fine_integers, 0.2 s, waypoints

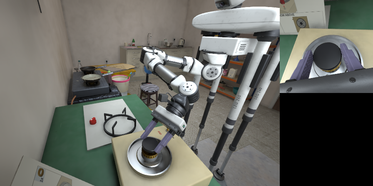R 753 194 141, 77 14 -62, 18 -98 1, 57. Base. Camera 937 440 471, -43 -79 -44, -88 47 3
75276,19395,14117,-27531,-2661,-13390,5695,0,0,0

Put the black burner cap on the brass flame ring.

75277,19397,13717,-27612,-2695,-13304,4701,-10,15,0
